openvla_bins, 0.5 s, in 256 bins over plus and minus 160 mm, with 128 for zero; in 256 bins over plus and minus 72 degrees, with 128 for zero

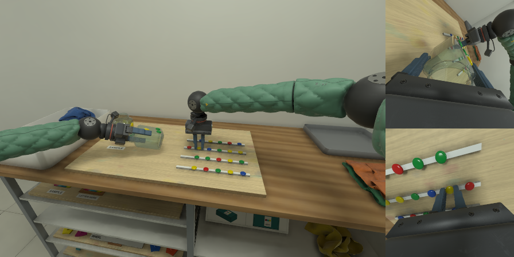R 29 80 790, 3 89 45, -98 -5 17, 19. L -201 36 740, 89 18 42, 45 -32 -83, 100. Camera 1264, 0 -89 -45

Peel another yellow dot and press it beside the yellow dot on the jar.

98 82 106 127 114 131 0 128 128 128 128 128 128 208
